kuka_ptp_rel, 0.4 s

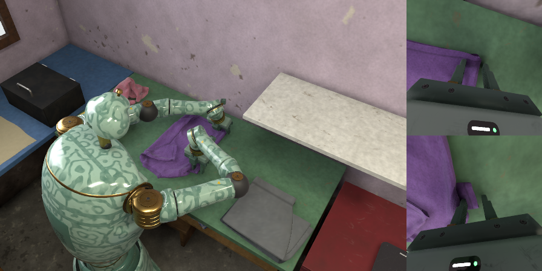R joints 101 28 -92 108 -128 105 35, 480 -83 20, 0 0 -100, 22 -98 0, 33. L joints 101 -10 -96 30 -126 79 33, 737 6 19, 39 2 -92, 19 -98 6, 37. Torso joints 194. Base. Camera -210 -840 1296, 48 50 -72, 72 -69 0

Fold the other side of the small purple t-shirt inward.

R: PTP_REL {A1 -0.18, A2 -0.17, A3 -0.02, A4 -0.25, A5 -0.04, A6 -0.16, A7 0.00}
R: GRIP(28.4)
L: PTP_REL {A1 -0.22, A2 -1.11, A3 -0.02, A4 -2.42, A5 0.32, A6 0.14, A7 -1.52}
L: GRIP(31.6)
